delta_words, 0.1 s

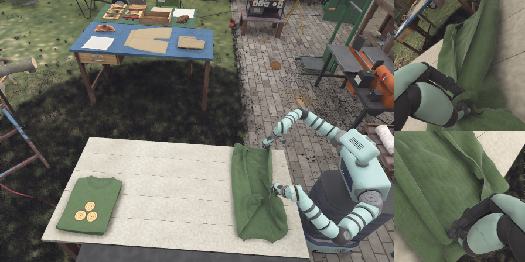R 552 1303 1080, 31 95 -1, -95 31 4, 0, tips 11 46 98, 18 42 103, 7 50 106. L 504 1249 700, 0 100 0, 45 0 -89, 0, tips 12 -37 102, 18 -48 105, 1 -43 103. Base. Camera 1372, 3 73 68, 100 -4 0

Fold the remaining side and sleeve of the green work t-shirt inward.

R left 11 down 6 away 1 tipright 2t507522484i498482488m497484491 L left 21 down 10 ccw 4t506467478i498527485m503509495 B500500500
